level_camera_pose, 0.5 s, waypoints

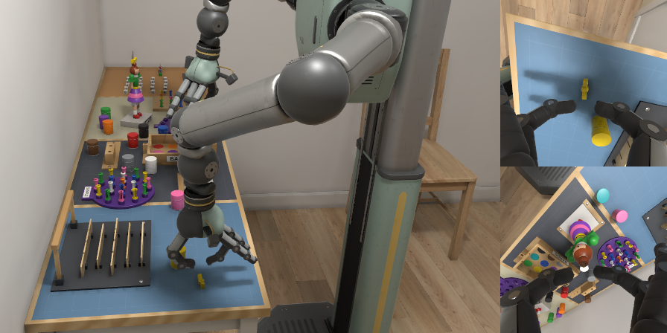R -110 499 1319, -14 99 1, -48 -6 -87, 24, tips 0 -22 128, 23 94 136, 0 20 131, -23 95 135. L -66 674 896, 4 100 1, -96 4 -29, 22, tips 0 23 129, 23 -102 129, 0 -17 130, -23 -101 130. Base. Camera 723, 2 44 90, 100 -5 0
R472625580486599501452494413024t500500500i500500500m500500500r500500500 L484669474504600501404504471022t500500500i500500500m500500500r500500500 B500500500

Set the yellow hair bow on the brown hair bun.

R472617604492600497494497400024i500508494m500500499r500506494 L484668474503600501404504471021t500498500m500499501r500498499
